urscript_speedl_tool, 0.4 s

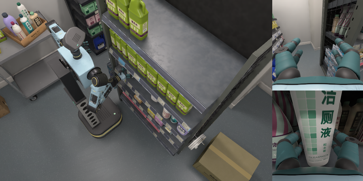R -99 1555 1064, 77 0 64, 64 0 -77, 65, tips 18 -41 131, 19 40 131, -19 41 131, -19 -41 131. L -531 1549 1344, 94 0 33, 33 0 -94, 89, tips 18 52 131, 19 -52 131, -19 -52 131, -19 52 131. Base. Camera 1655, -3 88 48, 100 3 0

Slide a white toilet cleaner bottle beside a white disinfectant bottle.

speedl(in_tool([0.000, 0.064, -0.007, 0.01, 0.00, 0.00]), a=5) # right
rq_move(140) # right
set_thumb([0.000, 0.000, 0.000]) # right
set_index([0.000, 0.000, 0.000]) # right
set_middle([0.000, 0.000, 0.000]) # right
set_ring([0.000, 0.000, 0.000]) # right
speedl(in_tool([0.000, 0.000, 0.000, 0.00, 0.00, 0.00]), a=5) # left
rq_move(54) # left
set_thumb([0.000, 0.000, 0.000]) # left
set_index([0.000, 0.000, 0.000]) # left
set_middle([0.000, 0.000, 0.000]) # left
set_ring([0.000, 0.000, 0.000]) # left
set_base([0.000, 0.000, 0.000])
